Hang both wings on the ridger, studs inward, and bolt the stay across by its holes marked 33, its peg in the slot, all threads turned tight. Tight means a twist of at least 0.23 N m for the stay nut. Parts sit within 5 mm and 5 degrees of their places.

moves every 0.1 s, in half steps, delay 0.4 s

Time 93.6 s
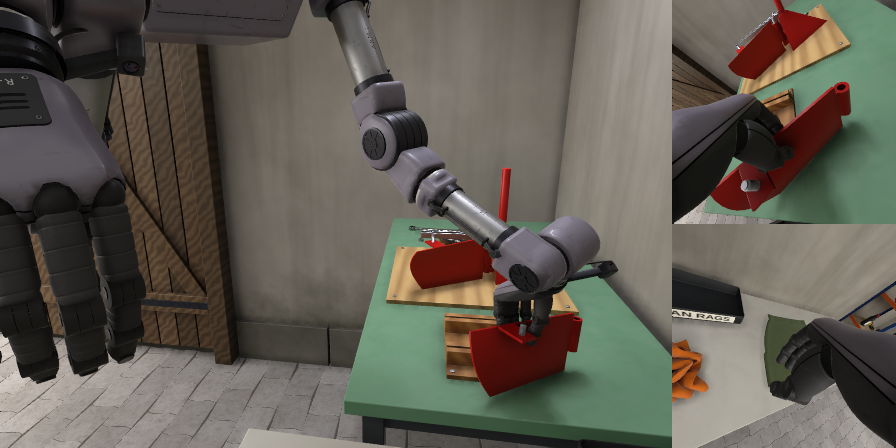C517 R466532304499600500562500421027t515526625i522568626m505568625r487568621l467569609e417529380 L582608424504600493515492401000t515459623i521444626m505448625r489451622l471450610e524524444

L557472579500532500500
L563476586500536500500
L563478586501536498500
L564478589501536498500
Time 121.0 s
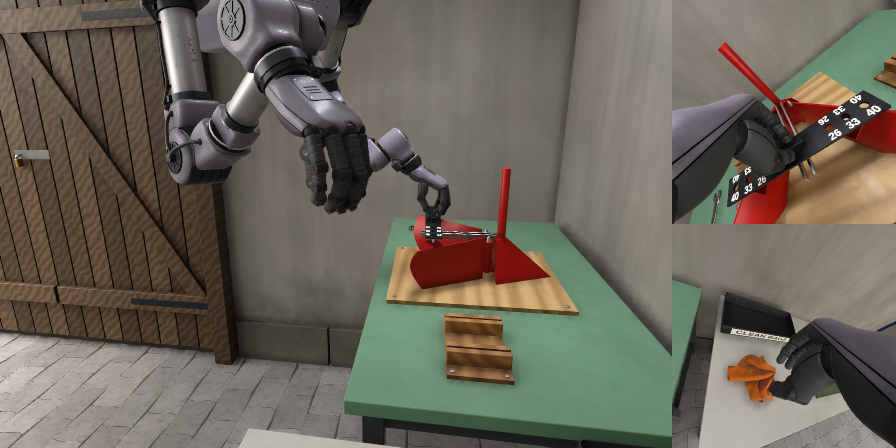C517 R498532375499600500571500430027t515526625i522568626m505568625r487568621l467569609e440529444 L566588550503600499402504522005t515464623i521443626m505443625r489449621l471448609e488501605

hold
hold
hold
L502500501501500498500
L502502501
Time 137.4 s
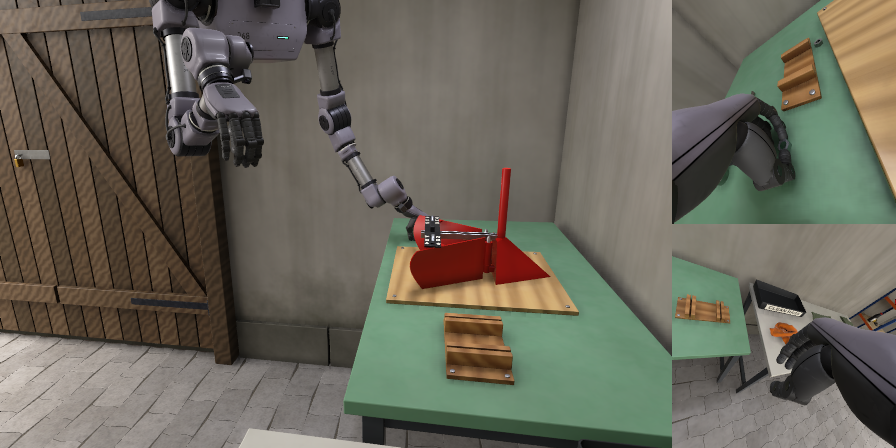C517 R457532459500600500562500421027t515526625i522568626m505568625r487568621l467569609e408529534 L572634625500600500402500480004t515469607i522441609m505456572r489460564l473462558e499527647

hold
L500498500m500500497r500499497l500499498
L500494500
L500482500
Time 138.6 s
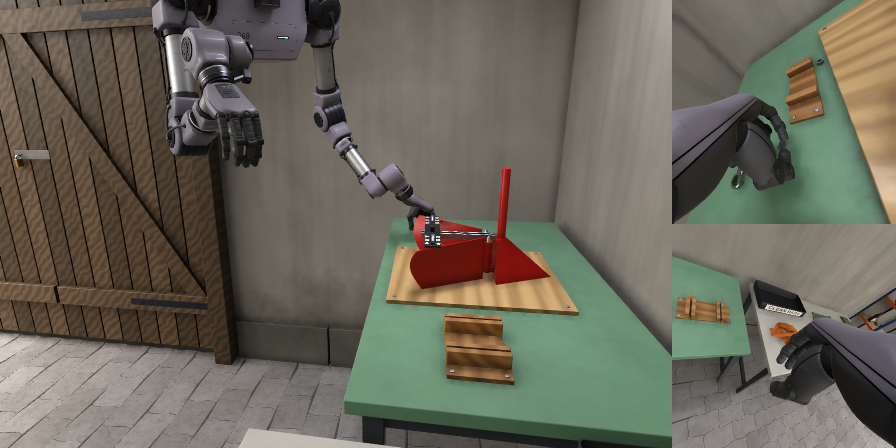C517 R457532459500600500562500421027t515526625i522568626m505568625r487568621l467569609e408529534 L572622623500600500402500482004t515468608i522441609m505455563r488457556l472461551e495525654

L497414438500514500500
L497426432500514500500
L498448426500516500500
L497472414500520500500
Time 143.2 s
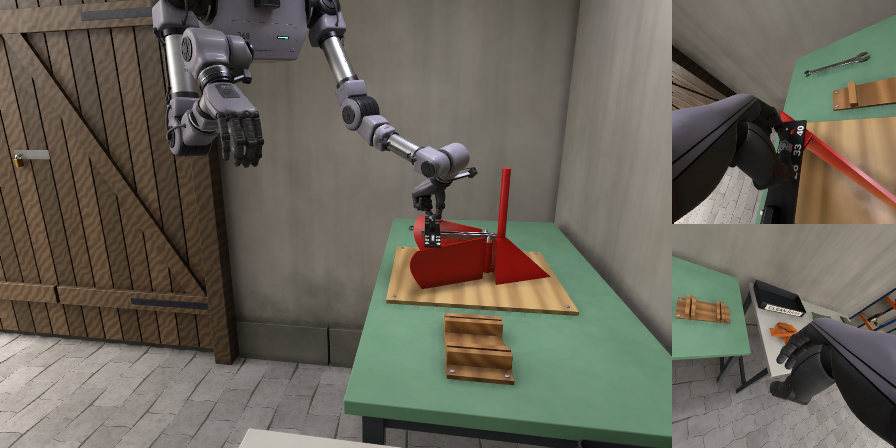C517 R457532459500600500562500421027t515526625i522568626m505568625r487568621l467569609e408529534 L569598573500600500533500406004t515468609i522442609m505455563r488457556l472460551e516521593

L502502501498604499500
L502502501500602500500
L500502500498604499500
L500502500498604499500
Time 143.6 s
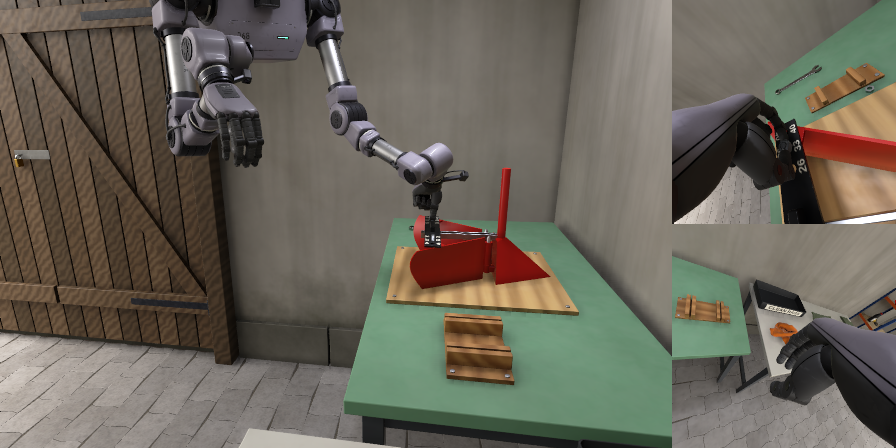C517 R457532459500600500562500421027t515526625i522568626m505568625r487568621l467569609e408529534 L570598573499600500479500402004t515468609i522442609m505455563r488457556l472460551e503527601

L500502500498602499500
L501502498498602499500
L501502498498606499500
L500502500498604499500
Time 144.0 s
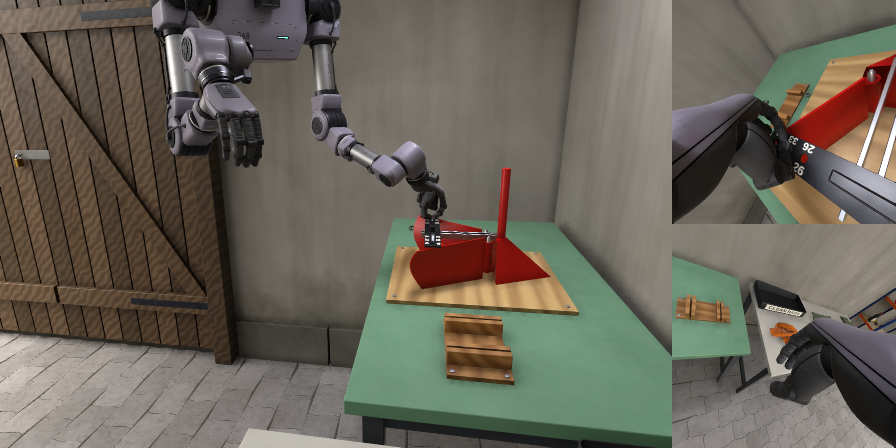C517 R457532459500600500562500421027t515526625i522568626m505568625r487568621l467569609e408529534 L570598573499600500422499438004t515468609i522442609m505455563r488457556l472460551e493530612

L500502500498604499500
L500502500500604500500
L498502499499602502500
L498502499499604502500
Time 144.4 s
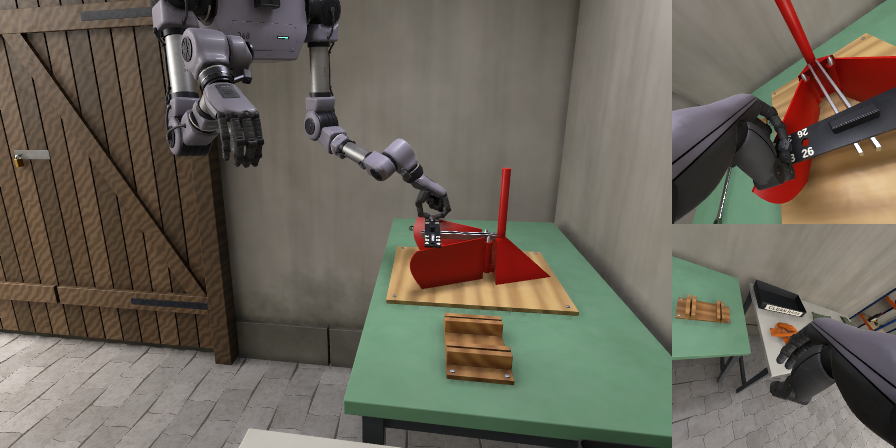C517 R457532459500600500562500421027t515526625i522568626m505568625r487568621l467569609e408529534 L571598573500600501402499520004t515468609i522442609m505455563r488457556l472460551e489530633

L498502499499604502500
L496502498499602502500
L496500498499604502500
L497500501498604504500
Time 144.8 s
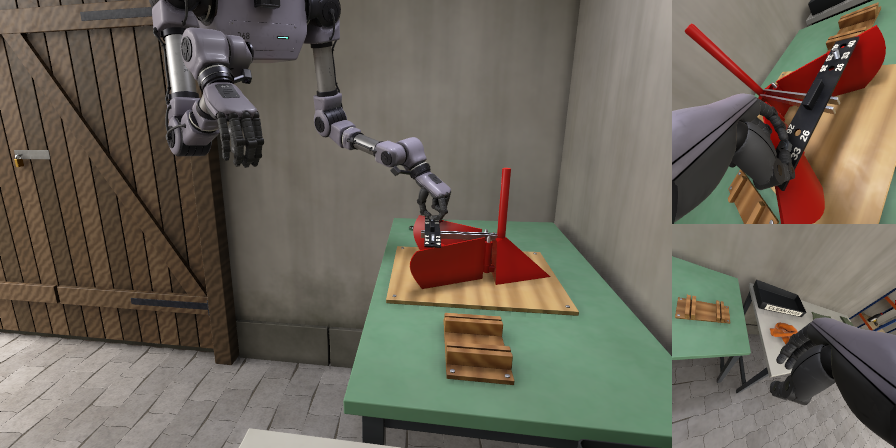C517 R457532459500600500562500421027t515526625i522568626m505568625r487568621l467569609e408529534 L571598572500600501436500577004t515468609i522442609m505455563r488457556l472460551e497529643

L497500501500604504500
L496500500501602503500
L496500500499602502500
L496500500501604503500
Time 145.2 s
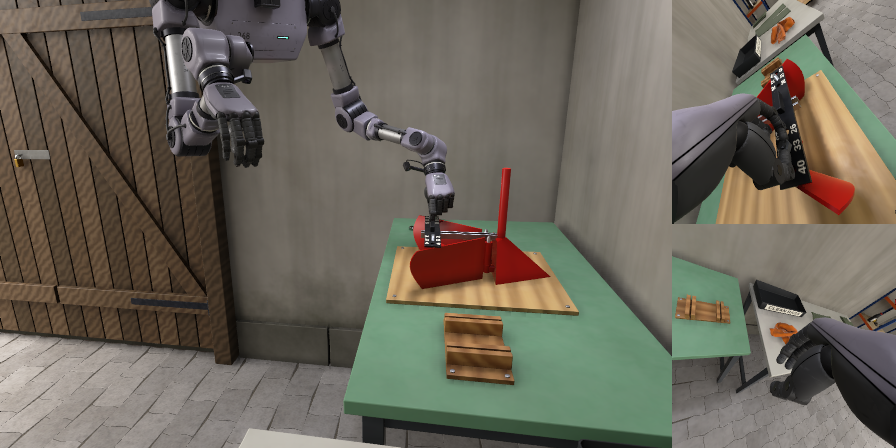C517 R457532459500600500562500421027t515526625i522568626m505568625r487568621l467569609e408529534 L571598572501600501519499598004t515468609i522442609m505455563r488457556l472460551e520524642

L497500501502602501500
L497500501502604501500
L496500503502602501500
L496500503503600499500
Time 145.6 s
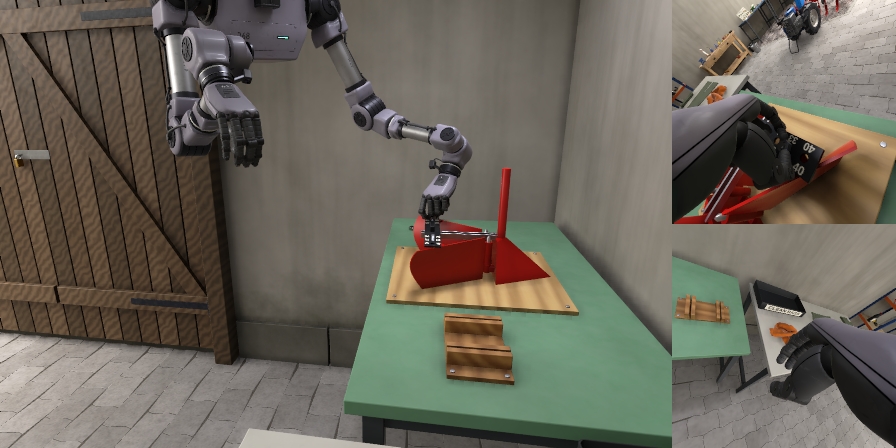C517 R457532459500600500562500421027t515526625i522568626m505568625r487568621l467569609e408529534 L570598572500600499582500557004t515468609i522442609m505455563r488457556l472460551e530521621

L497500501503584499500
L497500501502560501500
L499500502500534500500
L500500500501512498500
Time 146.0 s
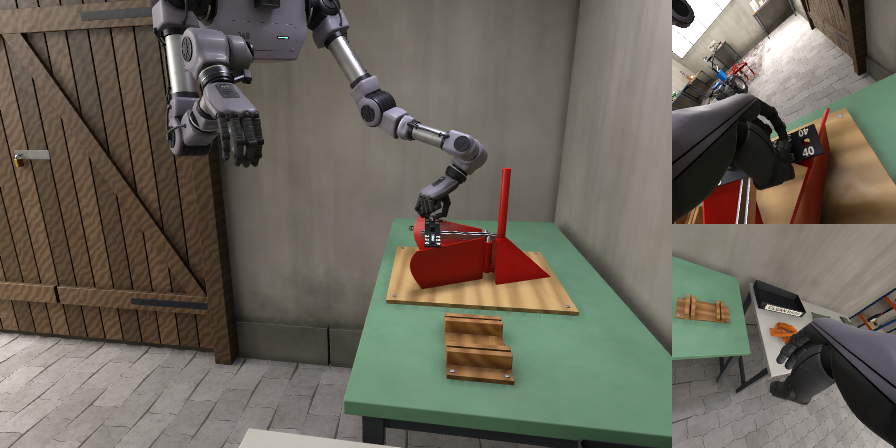C517 R457532459499600500562500421027t515526625i522568626m505568625r487568621l467569609e408529534 L570598572500600499600500493004t515468609i522442609m505455563r488457556l472460551e532518604

hold
L500500500
Lt501493497i499506497
L498500499500498500500t501498499i500502499
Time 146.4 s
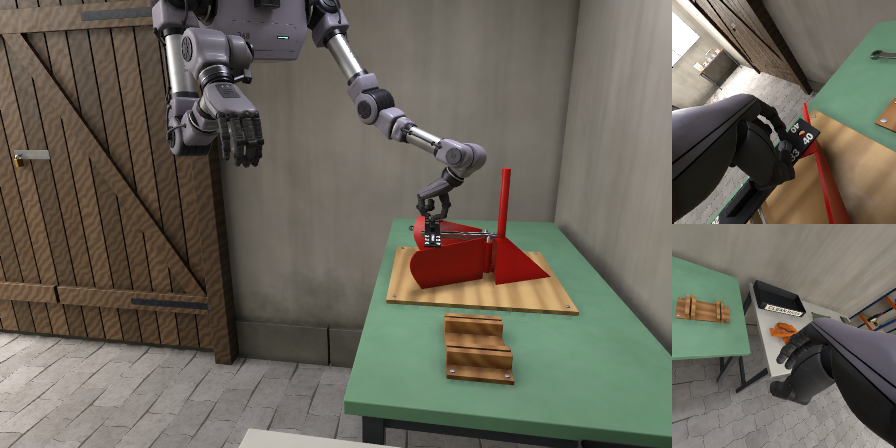C517 R457532459500600500562500421027t515526625i522568626m505568625r487568621l467569609e408529534 L569598572499600499585501448004t515468609i522442609m505455563r488457556l472460551e529516594

L498500499500494500500t500501500i500499500
L499498497501480498500
L502498496501464498500i500499500
L504500497498438499500t500501500i500499500
L505500498498412499500t500503500i500497500
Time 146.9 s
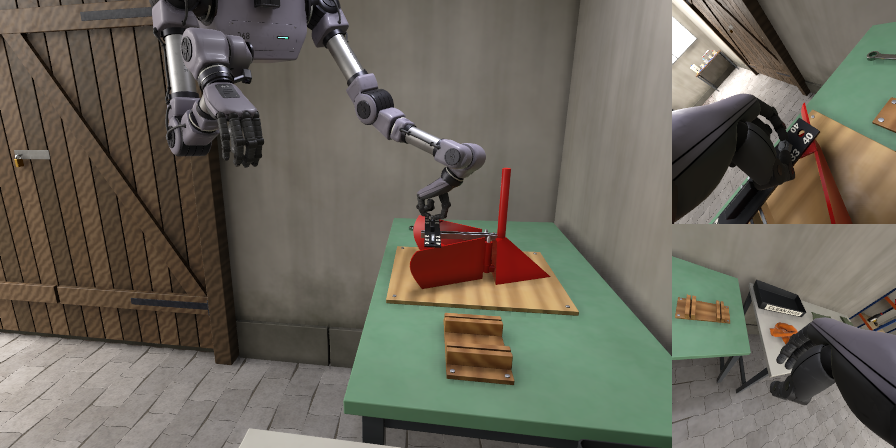C517 R457532459500600500562500421027t515526625i522568626m505568625r487568621l467569609e408529534 L569598572499600500585501448005t515469609i522442610m505455563r488457556l472460551e529516594

L504500500500396500500t500504500i500496500
L504500500497392501500i500496499
L504500502497390501500t500501500m500500501r500500501l500500501
L503500504497386501500t500499500m500501505r500501505l500501504
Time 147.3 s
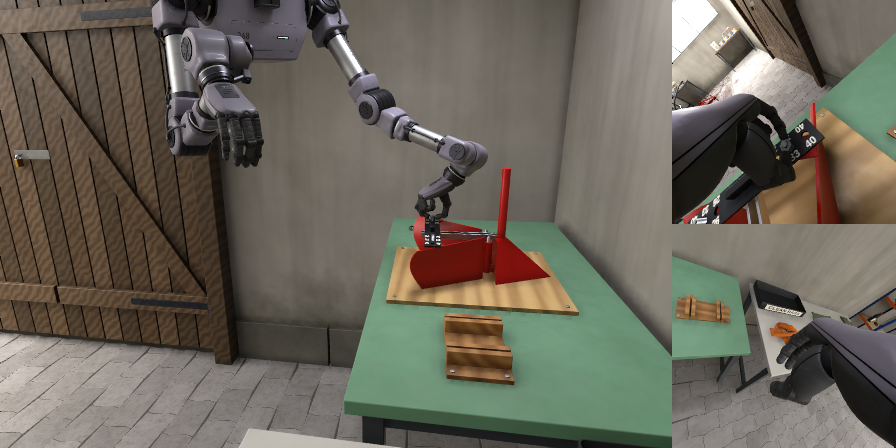C517 R457532459500600500562500421027t515526625i522568626m505568625r487568621l467569609e408529534 L569598571501600500598500482008t515471609i522439610m505455563r488457556l472460551e532518603

L503500504498388499500m500502507r500503506l500501504
L503500504498388499500m500501507r500502507l500501505
L501500503498386499500m500500506r500501505l500501504
L500500504496390498500t500499499l500501504
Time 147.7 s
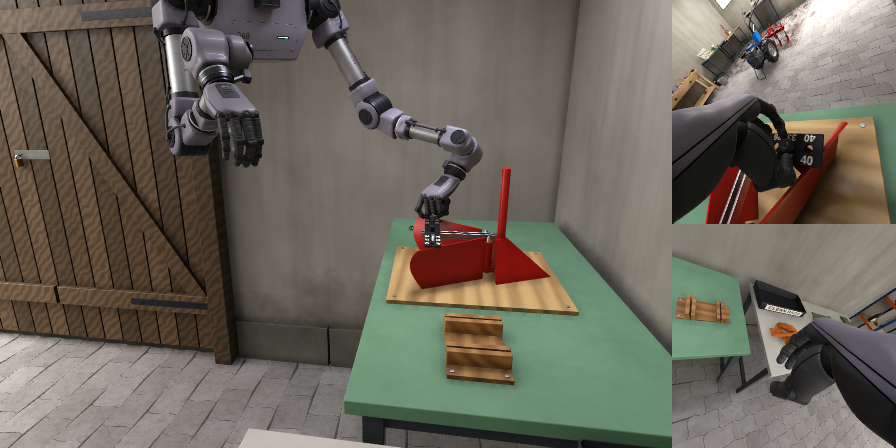C517 R457532459500600500562500421027t515526625i522568626m505568625r487568621l467569609e408529534 L570598572500600501586499551013t515474609i523435609m505455563r488457556l472460551e530521620

L500500504496390498500r500500502l500501502
L498500504499392497500m500500501
L497498501499394497500
L497498501500398496500
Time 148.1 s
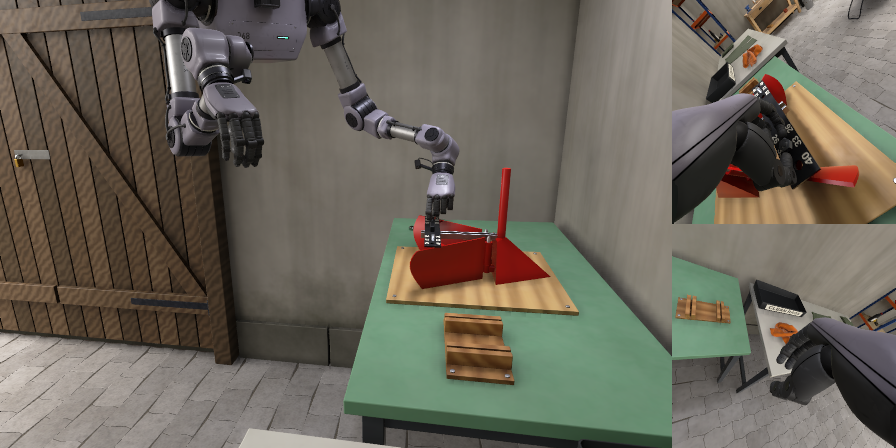C517 R457532459500600500562500421027t515526625i522568626m505568625r487568621l467569609e408529534 L571598572499600502510498600011t515473609i523435609m505457572r489460565l473462558e515524645

L498500504502398496500
L497500501502396496500
L496500500502394496500
L496500500502388496500
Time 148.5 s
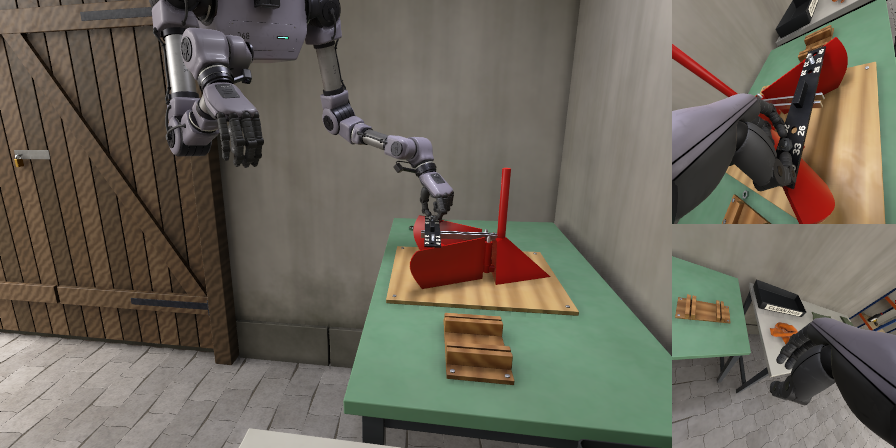C517 R457532459500600500562500421027t515526625i522568626m505568625r487568621l467569609e408529534 L571598573498600500443499582011t515472608i523435609m505457574r489460566l473462559e501528645

L496500498502390496500
L497498496503388499500
L497498496503390499500
L497498496503388499500
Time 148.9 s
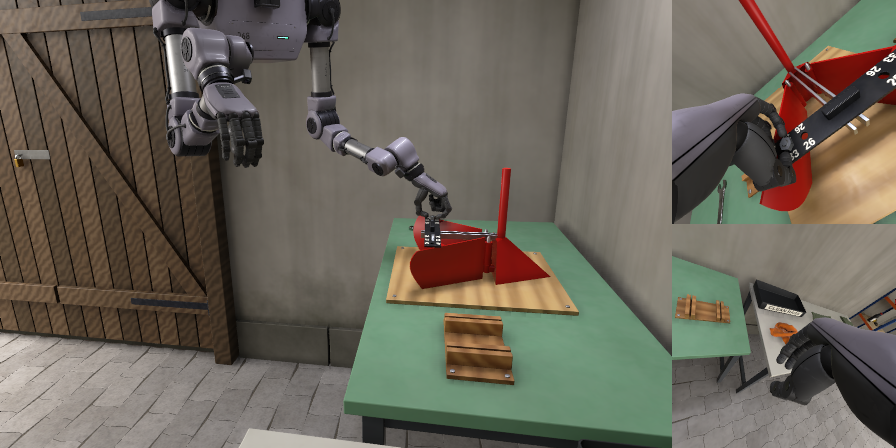C517 R457532459500600500562500421027t515526625i522568626m505568625r487568621l467569609e408529534 L570598574498600500402499517011t515472608i523435609m505457574r489460566l473462559e488531632

L497498496502388501500
L497498496504390502500
L497496496504398502500
L499496497504418502500
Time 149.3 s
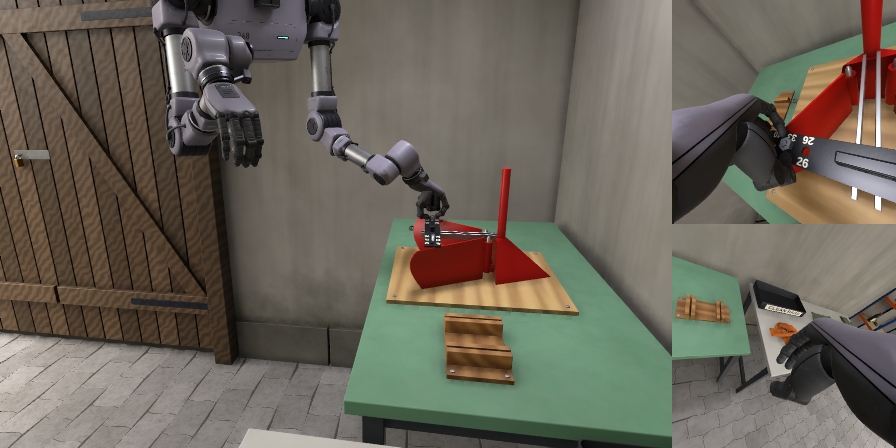C517 R457532459499600500562500421027t515526625i522568626m505568625r487568621l467569609e408529534 L570598574500600499421499439011t515472608i523435609m505457574r489460566l473462559e492531614

L500498500502444501500
L501498498502476501500
L498500499501494503500
hold
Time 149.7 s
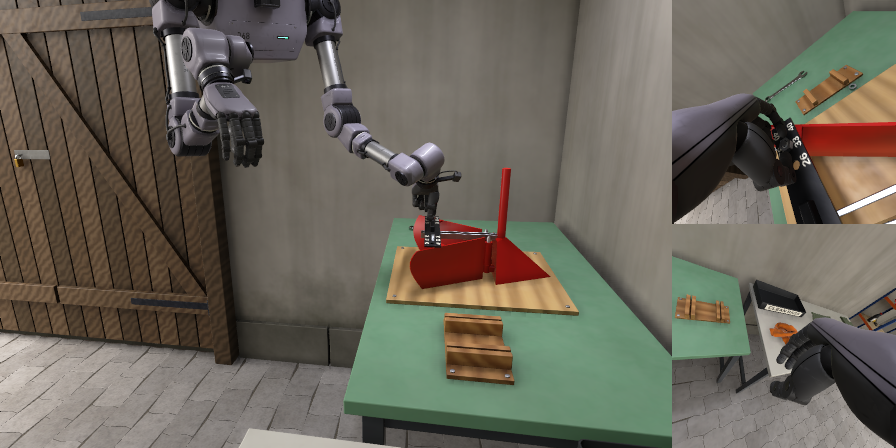C517 R457532459500600500562500421027t515526625i522568626m505568625r487568621l467569609e408529534 L569598573501600499497499400011t515472608i523435609m505457574r489460566l473462559e510524596

hold
L499500502500504500500t501497500i500503500
L500500500500508500500t500496500i499504500
L500500500500518500500i499504500
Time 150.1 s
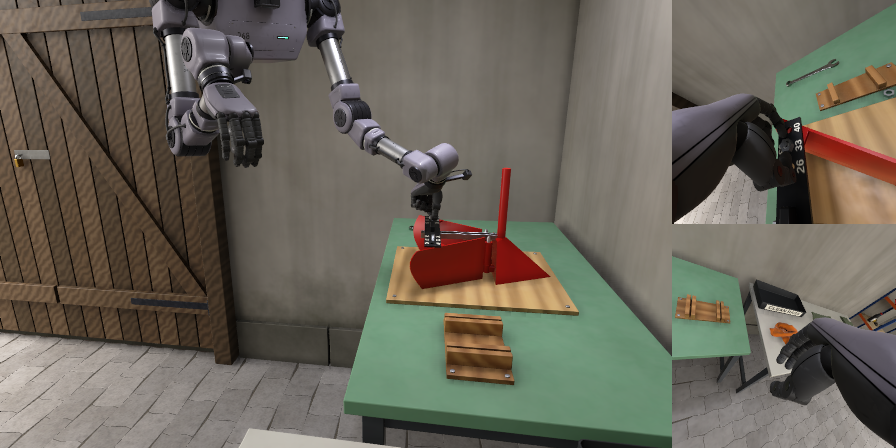C517 R457532459500600500562500421027t515526625i522568626m505568625r487568621l467569609e408529534 L569598573500600500515500401011t515472608i523435609m505457574r489460566l473462559e512523594

L502500501500534500500t500497500i500504500
L500500504500556500500i499504500
L498500504500576500500t500502500i500501500
L498502504500594500500t501498498i500503498m500500499r500500499l500500499
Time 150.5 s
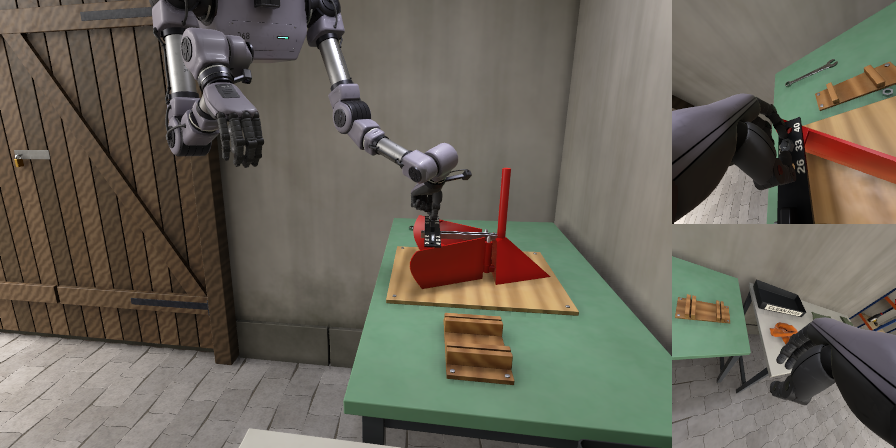C517 R457532459500600500562500421027t515526625i522568626m505568625r487568621l467569609e408529534 L569598573500600500512500401007t516470608i522437609m505457574r489460566l473462559e512523595

L503502504498604499500t501493497i500506496m500500497r500500497l500500497
L504502502498612499500t501491496i499508495
L504500502499612497500m500500497r500500497l500500498
L504500500498610499500t501491497i499509496m500500497r500500497l500500498
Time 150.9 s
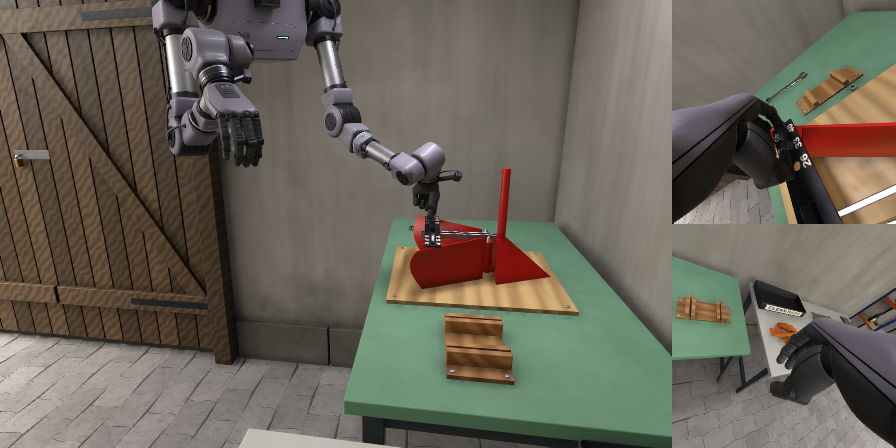C517 R457532459500600500562500421027t515526625i522568626m505568625r487568621l467569609e408529534 L569598573499600500465500407005t515469608i522440610m505457574r489460566l473462559e500528603

L503500499498610499500t502491497m500500497r500500497l500500498
L503500499498614499500m500500497r500500497l500500498
L503500499498612499500m500500497r500499497l500499498
L503500499498610499500
